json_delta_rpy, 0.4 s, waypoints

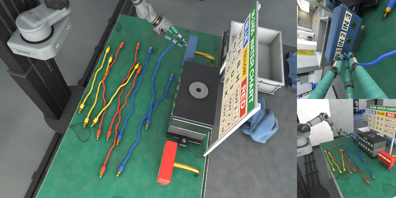R 752 310 104, 81 -1 -58, -30 -86 -41, 21. Base. Camera 717 -647 1081, -6 48 -88, 97 23 6

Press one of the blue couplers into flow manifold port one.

{"arm": {"position": {"x": -3.0, "y": 0.7, "z": 1.4}, "grip": 0.28}}
